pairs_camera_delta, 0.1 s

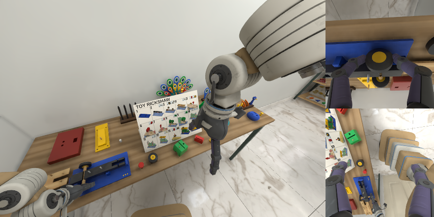R 119 116 342, -1 75 66, 21 64 -74, 126, tips 0 -74 146, 0 74 147. L -368 365 497, -16 42 89, -93 24 -28, 48, tips 0 32 145, 0 -33 146. Base. Head -7 41. Camera 1402, 0 -75 -66

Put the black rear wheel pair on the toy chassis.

R: position x=-4 y=+8 z=+16 rotation rx=+0.0 ry=+0.8 rz=+0.6 grip=-16 thumb thumb_x=+0 thumb_y=+12 thumb_z=+4 index index_x=+0 index_y=-18 index_z=+5 | L: position x=+0 y=+0 z=+1 rotation rx=+0.0 ry=+0.1 rz=+0.0 grip=-22 thumb thumb_x=+0 thumb_y=-1 thumb_z=+0 index index_x=+0 index_y=+1 index_z=+0
